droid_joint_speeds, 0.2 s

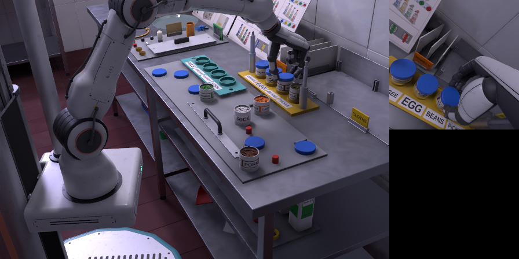R joints -32 27 80 -20 42 5, 684 393 81, 0 0 -100, 92 39 0, 51, tips 22 31 176, 33 103 178, 9 103 177, -14 60 81, -31 59 73. Torso joints 324. Camera 378 -976 722, -1 85 -53, 100 -2 -5

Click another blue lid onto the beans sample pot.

[0.00, 0.02, 0.04, 0.01, -0.08, 0.03, 0.73, 0.002, 0.006, 0.000, 0.000, 0.000, 0.000, 0.000, 0.000, 0.000, 0.000, 0.000, 0.000, 0.000, 0.000, 0.000, 0.000]
